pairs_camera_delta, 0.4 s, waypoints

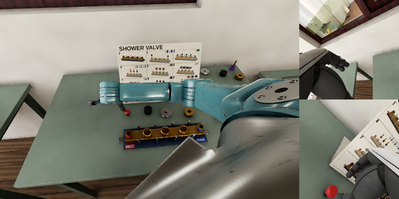R -117 24 678, 8 64 76, 7 -76 64, 24, tips 15 19 124, 15 74 126, 7 43 74. L -302 -201 217, 0 64 77, 67 57 -48, 96, tips 15 12 123, 21 -106 124, 4 -106 125. Base. Head -42 50. Camera 621, 0 -64 -77

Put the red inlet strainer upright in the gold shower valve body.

R: position x=+4 y=-1 z=-1 rotation rx=+0.2 ry=-3.5 rz=+3.0 grip=+1 thumb thumb_x=+0 thumb_y=+0 thumb_z=+0 index index_x=+0 index_y=+1 index_z=+0 middle middle_x=+0 middle_y=+0 middle_z=+0 | L: position x=+0 y=+0 z=+0 rotation rx=-0.1 ry=-0.1 rz=+0.1 | base forward=+0 left=+0 turn_left=+0.0
